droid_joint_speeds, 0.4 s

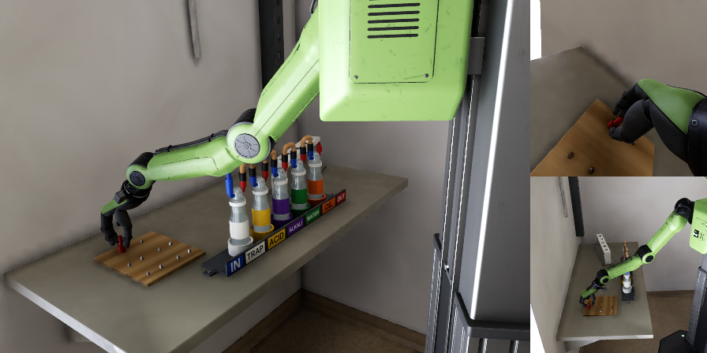R joints 34 13 42 -41 18, 646 -321 821, 0 0 -100, 93 -37 0, 24, tips 15 28 124, 23 67 125, 7 67 125, -10 40 66. Torso joints 826. Base. Camera 94 655 1344, 17 -93 -33, -99 -16 -4

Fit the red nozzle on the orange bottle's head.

[0.06, -0.01, -0.19, 0.13, -0.02, 0.76, 0.000, 0.006, 0.000, 0.000, -0.004, 0.001, 0.000, -0.005, 0.001, 0.000, 0.000, 0.000, 0.000, 0.000, 0.000, 0.000]
